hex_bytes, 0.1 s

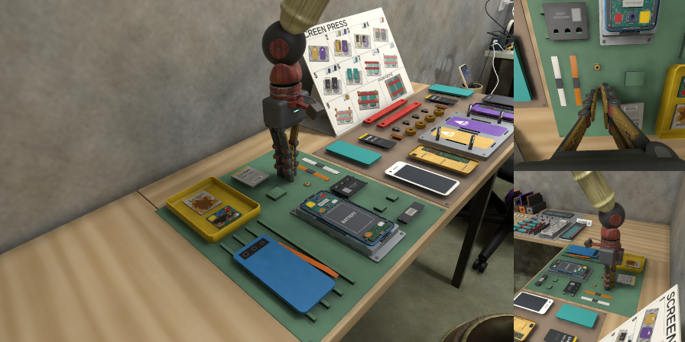R 36 418 677, -1 100 0, -74 0 -67, 9. Camera 437, -5 52 85, 100 9 0

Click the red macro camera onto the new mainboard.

7FF8007E7800800800EE6
